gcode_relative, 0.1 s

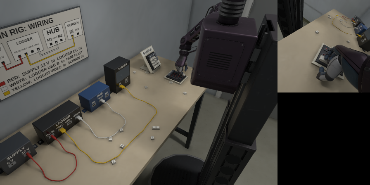R 206 -434 28, -26 -5 -96, 30 95 -13, 15, tips 14 19 90, 15 58 88, 6 36 62, -8 33 56, -18 33 50. Base. Camera 74 677 730, 29 -72 -63, -92 -38 0

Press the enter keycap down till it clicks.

G91 G1 X0.0 Y0.0 Z0.0 A0.0 B0.0 C0.0 S16.8
M100 (index) -1.2 1.0 2.2
